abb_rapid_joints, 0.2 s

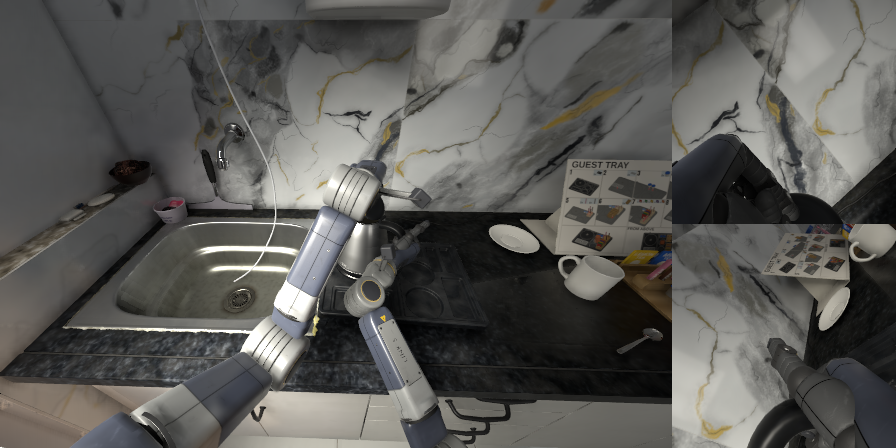R joints -23 23 -4 88 -76 -63 166, 629 -148 1010, 99 6 11, 8 -99 -15, 0, tips 66 95 80, 21 41 70, 4 40 60, -12 40 57, -29 46 64. L joints -24 60 -13 85 -11 -78 19, 623 -77 1108, 51 -13 -85, -83 21 -52, 0, tips 21 -44 80, 17 -47 124, 6 -44 74, -10 -40 66, -22 -39 60. Torso joints 525. Base. Camera 122 2 1400, 79 2 -61, 3 -100 0
T_ROB_R: MoveAbsJ [-23.2,23.4,-4.1,88.4,-76.4,-63.0,166.0], vmax, fine, tool0;
T_ROB_R: g_MoveTo 0.0;
T_ROB_R: Set_thumb [66.1,95.0,79.5];
T_ROB_R: Set_index [21.1,41.4,70.2];
T_ROB_R: Set_middle [4.5,39.6,60.1];
T_ROB_R: Set_ring [-12.1,40.1,56.7];
T_ROB_R: Set_little [-29.0,46.3,63.5];
T_ROB_L: MoveAbsJ [-24.2,59.8,-12.5,84.5,-11.1,-78.2,18.5], vmax, fine, tool0;
T_ROB_L: g_MoveTo 0.0;
T_ROB_L: Set_thumb [20.6,-44.4,80.0];
T_ROB_L: Set_index [17.4,-47.1,124.1];
T_ROB_L: Set_middle [5.8,-43.6,74.3];
T_ROB_L: Set_ring [-10.3,-40.5,66.4];
T_ROB_L: Set_little [-22.2,-38.7,59.7];
Set_torso [525.4];
Set_base [0.0,0.0,0.0];

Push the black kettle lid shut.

T_ROB_R: MoveAbsJ [-23.5,23.8,-3.8,88.7,-75.3,-63.6,165.9], vmax, fine, tool0;
T_ROB_R: Set_thumb [64.0,95.5,80.2];
T_ROB_R: Set_index [22.2,44.5,63.7];
T_ROB_R: Set_middle [5.3,43.6,55.9];
T_ROB_R: Set_ring [-12.1,41.5,54.0];
T_ROB_R: Set_little [-28.9,45.9,63.2];
T_ROB_L: MoveAbsJ [-21.5,56.8,-11.7,84.6,-9.3,-74.5,16.7], vmax, fine, tool0;
T_ROB_L: Set_thumb [21.1,-44.2,80.3];
T_ROB_L: Set_index [17.2,-47.9,125.5];
T_ROB_L: Set_ring [-10.3,-40.4,66.7];
T_ROB_L: Set_little [-22.1,-38.6,59.6];
Set_base [0.0,0.1,0.0];
